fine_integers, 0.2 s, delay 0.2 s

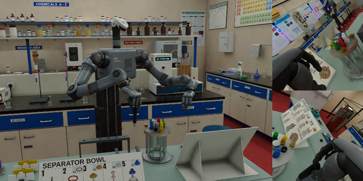R 555 -239 353, 0 0 -100, 98 20 0, 4, tips 15 34 123, 25 64 125, 6 45 64, -14 43 57. L 590 184 281, 17 -30 -94, -47 81 -35, 19, tips 16 -22 123, 26 -71 125, 6 -44 74, -13 -41 66. Base. Camera 1611 -1080 730, -76 62 -20, 63 77 -2
55510,-23863,35350,-19877,-24325,34,360,1548,3418,12296,2503,6381,12490,560,4475,6381,-1355,4278,5670,59037,18428,28084,-7790,29053,-5183,1882,1643,-2178,12342,2568,-7070,12498,560,-4351,7446,-1313,-4050,6648,0,0,0

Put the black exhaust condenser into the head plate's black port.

59482,-14843,36107,-19876,-24360,-59,0,2160,5336,11584,2304,4381,11750,560,4482,6380,-1348,4306,5677,59004,18480,28096,-7785,29055,-5203,1882,1653,-2174,12339,2559,-7076,12496,560,-4369,7369,-1334,-4067,6639,-8,-2,0
